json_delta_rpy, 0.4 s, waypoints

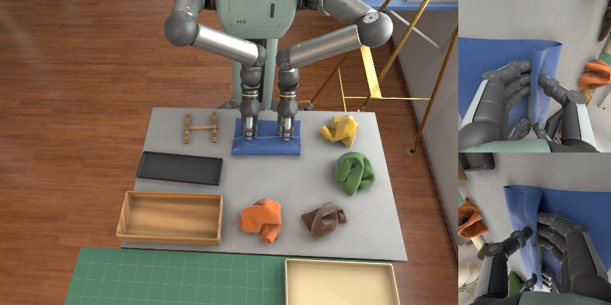R 509 -14 808, 61 0 -79, -79 2 -61, 7, tips 0 -12 144, 23 12 146, 0 13 146, -23 12 146. L 511 127 807, 63 2 -78, 78 -3 63, 6, tips 0 13 143, 23 -11 145, 0 -11 145, -23 -11 146. Base. Camera 1269 -16 1870, -54 -6 -84, -5 100 -4

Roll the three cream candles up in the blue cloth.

{"right": {"position": {"x": -2.0, "y": -0.4, "z": -1.6}, "rotation": {"roll": 0.0, "pitch": -1.7, "yaw": 0.0}, "grip": 0.00, "thumb": {"thumb_x": 0.0, "thumb_y": 11.8, "thumb_z": -4.5}, "index": {"index_x": 0.0, "index_y": -6.1, "index_z": -1.6}, "middle": {"middle_x": 0.0, "middle_y": -7.6, "middle_z": -2.1}, "ring": {"ring_x": 0.0, "ring_y": -6.5, "ring_z": -2.1}}, "left": {"position": {"x": -1.8, "y": 0.5, "z": -0.5}, "rotation": {"roll": -0.1, "pitch": -1.4, "yaw": 0.0}, "grip": 0.00, "thumb": {"thumb_x": 0.0, "thumb_y": -7.0, "thumb_z": -2.5}, "index": {"index_x": 0.0, "index_y": 4.0, "index_z": -1.2}, "middle": {"middle_x": 0.0, "middle_y": 4.1, "middle_z": -1.2}, "ring": {"ring_x": 0.0, "ring_y": 4.5, "ring_z": -1.7}}}
